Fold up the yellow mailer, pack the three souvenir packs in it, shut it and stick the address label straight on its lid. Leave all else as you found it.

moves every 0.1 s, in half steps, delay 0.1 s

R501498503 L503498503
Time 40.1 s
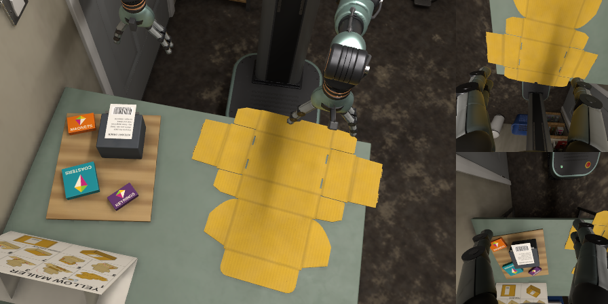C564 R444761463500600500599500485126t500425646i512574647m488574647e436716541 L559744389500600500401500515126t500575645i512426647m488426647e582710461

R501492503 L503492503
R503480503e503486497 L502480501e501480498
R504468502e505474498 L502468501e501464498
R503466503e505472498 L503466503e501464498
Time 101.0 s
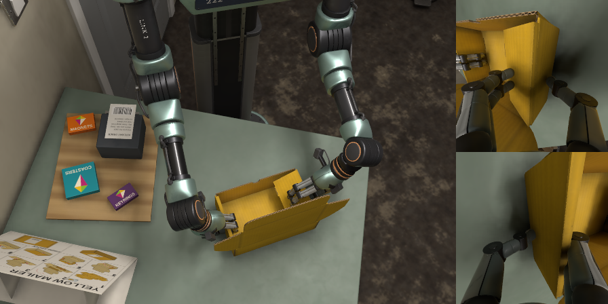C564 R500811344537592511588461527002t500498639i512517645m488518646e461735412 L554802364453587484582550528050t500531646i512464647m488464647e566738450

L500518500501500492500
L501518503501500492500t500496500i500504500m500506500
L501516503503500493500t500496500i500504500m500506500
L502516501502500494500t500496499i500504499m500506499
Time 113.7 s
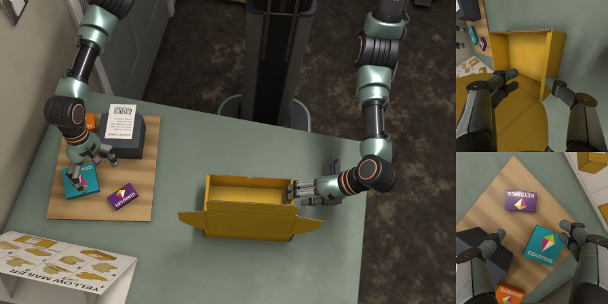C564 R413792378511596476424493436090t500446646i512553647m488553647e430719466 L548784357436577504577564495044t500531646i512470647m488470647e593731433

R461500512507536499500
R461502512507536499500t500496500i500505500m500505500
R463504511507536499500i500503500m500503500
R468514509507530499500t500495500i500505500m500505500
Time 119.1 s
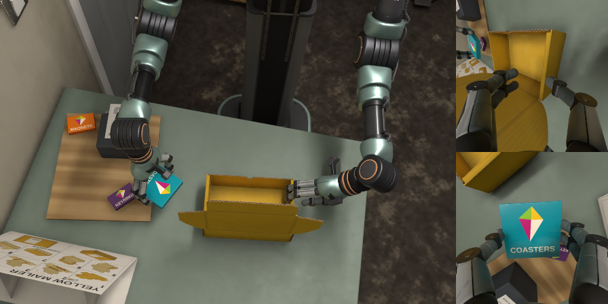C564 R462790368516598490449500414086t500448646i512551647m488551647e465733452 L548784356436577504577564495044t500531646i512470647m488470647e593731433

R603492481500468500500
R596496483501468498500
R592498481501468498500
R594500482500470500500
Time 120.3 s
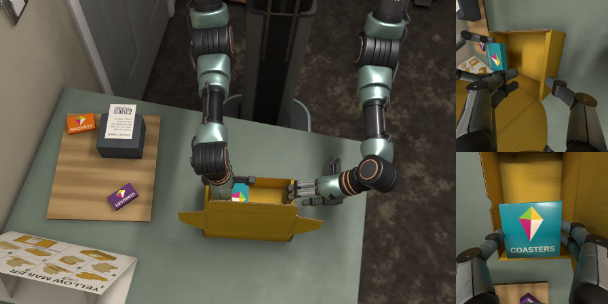C564 R504790360519598499495500400086t500448646i512551647m488551647e493730440 L548784357436577504577564495044t500531646i512470647m488470647e593731433

hold
R499498502
hold
hold
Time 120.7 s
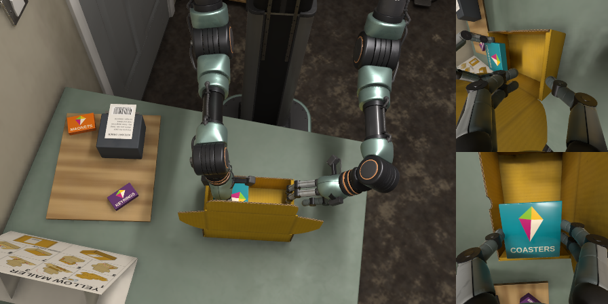C564 R504790360519598499495500400086t500448646i512551647m488551647e493730440 L548784356436577504577564495044t500531646i512470647m488470647e593731433

R499498502
hold
R499510502
R501534503
R501552503
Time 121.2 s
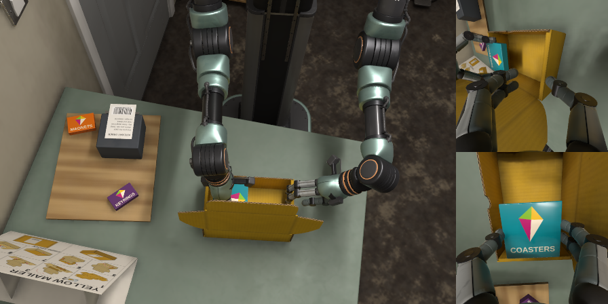C564 R504794360519598499494500400086t500448646i512551647m488551647e493730440 L548784356436577504577564495044t500531646i512470647m488470647e593731433

R499556502
R499554502
R499548502
R500540504
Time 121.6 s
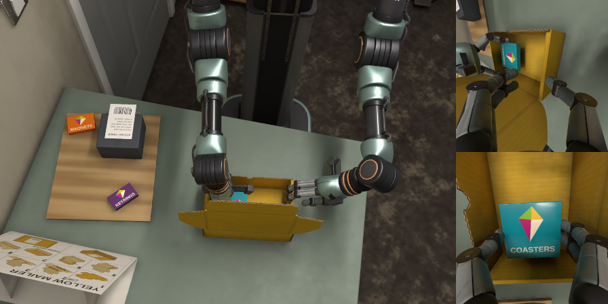C564 R504806360519598499495500400086t500448646i512551647m488551647e491729438 L548784356436577504577564495044t500531646i512470647m488470647e593731433

R501526503
R499514502t500514500i500489500m500489500
R499504502499500502500t500501500i500500501m500500501
Rt500499500i500502500m500502500
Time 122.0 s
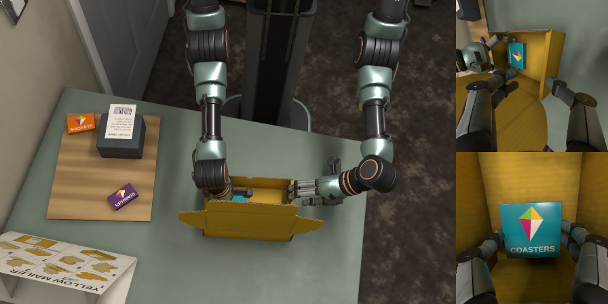C564 R504811360519598499494500400087t500447646i512552647m488551647e491729437 L548784356436577504577564495044t500531646i512470647m488470647e593731433

Rt500498500i500503500m500503500
Rt500497500i500503500m500503500
Rt500493500i500506500m500506500
Rt500494500i500504500m500504500
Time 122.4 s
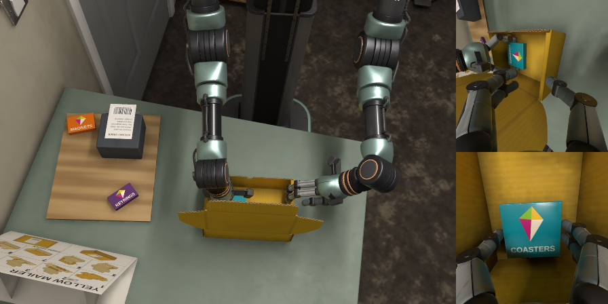C564 R504810360519598499494500400095t500443646i512556647m488556647e491729437 L548784357436577504577564495044t500531646i512470647m488470647e593731433

Rt500497500
hold
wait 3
R499462502
R499426502
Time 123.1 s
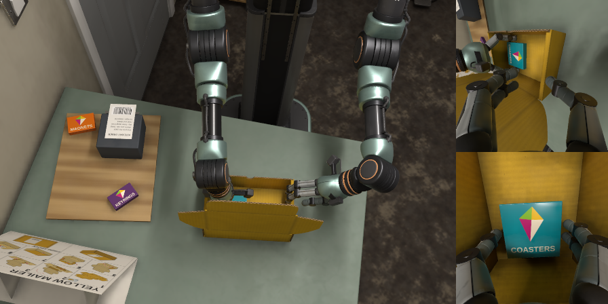C564 R504810360519598499495500400100t500441646i512558647m488558647e491729438 L548784356436577504577564495044t500531646i512470647m488470647e593731433

R501414503
R494420509t500502500i500499500m500499500
R462438525500498500500t500505500i500498500
R427464546502494501500t500503500m500498500
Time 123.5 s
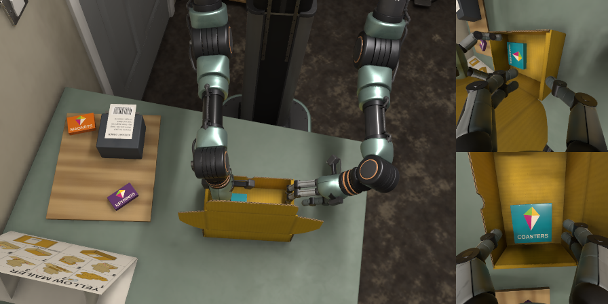C564 R503792361519598498495499400099t500441646i512558647m488558647e491732443 L548784357436577504576564495044t500531646i512470647m488470647e593731433

R405482559503492499500t500505500i500498500m500498500
R397490562501492498500t500511501i500492501m500492501
R396492564500494500500t500499500i500499500m500500499
R398492566500492500500t500507500i500493500m500493500
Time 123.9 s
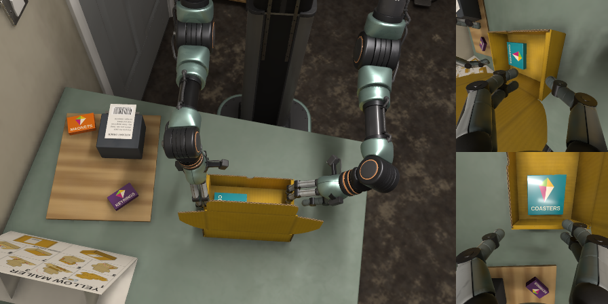C564 R482788373519598499500500400087t500450646i512553647m488554647e475736454 L548784356436577504577564495044t500531646i512470647m488470647e593731433

R398490565500492500500t500496499i500500499m500500499
R399490563502492501500t500504500i500496500m500495500
R402492562502492501500t500498500i500500499m500500499
R401492563500494500500t500504500i500495500m500496500
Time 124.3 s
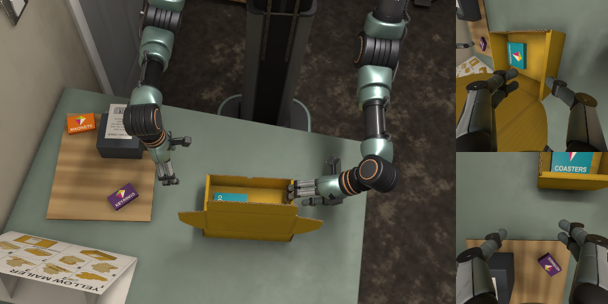C564 R460787386519598501506500400084t500450646i512551647m488551647e451732467 L548784357436577504577564495044t500531646i512470647m488470647e593731433

R401490563500494500500t500499500i500499500m500499500
R398490565500492500500t500504499i500496500m500495500
R401490563501492498500t500500499i500500499m500499500
R401490563500492500500t500503500i500496500m500496500
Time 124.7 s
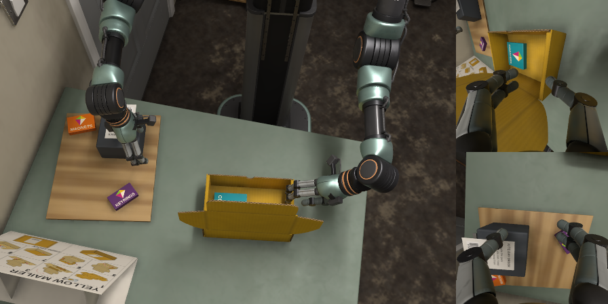C564 R437785400519598502512500401079t500452646i512548647m488548647e428717480 L548784357436577504577564495044t500531646i512470647m488470647e593731433

R407492559500494500500t500500501i500499500m500499500
R413492555500494500500t500504500i500496500m500495500
R413490555500494500500t500501500i500499500m500499500
R415490556500494500500t500503500i500496500m500496500
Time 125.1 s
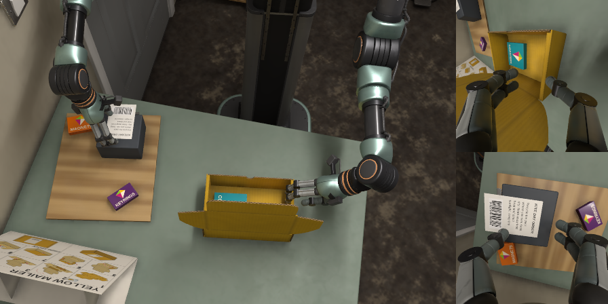C564 R417784412519598503517500401074t500454646i512545646m488545647e413697486 L548784357436577504577564495044t500531646i512470647m488470647e593731433

R412490557500492500500t500501500i500499500m500499500
R415494556500492500500t500503500i500496500m500496500
R432506546t500501500i500499500m500499500
R452518534500498500500t500505500i500495500m500496500
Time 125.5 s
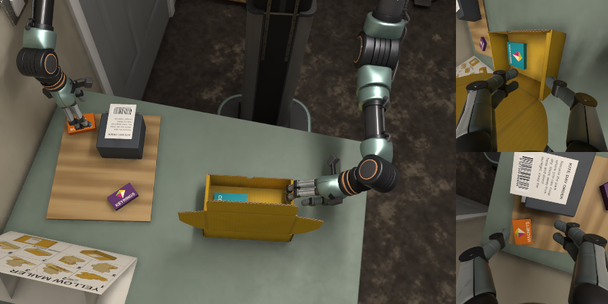C564 R398783424519598504522500402069t500456646i512542646m488542647e407682486 L548784357436577504577564495044t500531646i512470647m488470647e593731433

R477514521t500501500i500501500m500501500
Rt500499500i500501500
Rt500498500
hold
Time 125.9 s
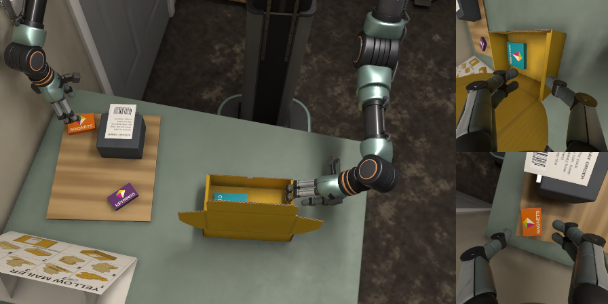C564 R393786427519598504522500402068t500457646i512542646m488542647e407684486 L548784357436577504577564495044t500531646i512470647m488470647e593731433

hold
R501498503
R499512502
R499536502
